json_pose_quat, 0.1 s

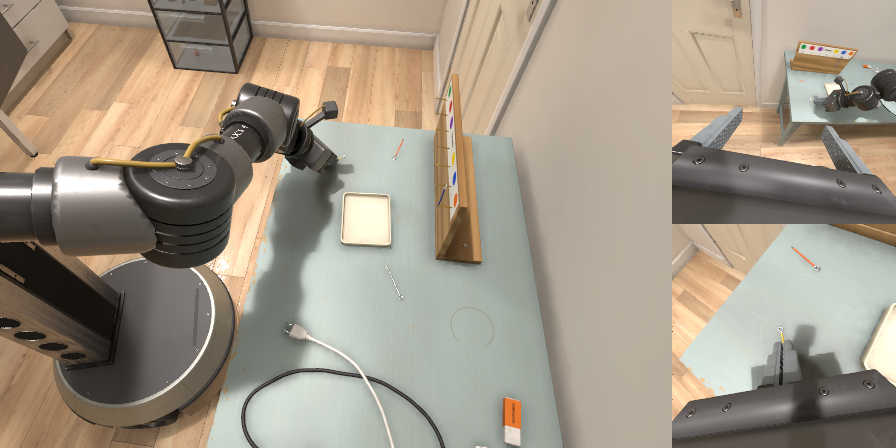R 622 86 16, 52 31 -80, 51 -86 0, 1. L 445 387 330, 70 -36 -62, -46 -89 0, 110. Base. Camera 550 -484 642, 8 54 -84, 99 -14 0
{"right": {"position": [0.622, 0.086, 0.016], "rotation": [0.084, -0.914, -0.251, -0.307], "gripper": 0.001}, "left": {"position": [0.445, 0.387, 0.330], "rotation": [0.103, 0.875, -0.211, 0.423], "gripper": 0.110}, "base": [0.000, 0.000, 0.000]}

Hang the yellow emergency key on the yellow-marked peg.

{"right": {"position": [0.623, 0.086, 0.016], "rotation": [0.085, -0.915, -0.251, -0.305], "gripper": 0.000}, "left": {"position": [0.446, 0.387, 0.330]}}
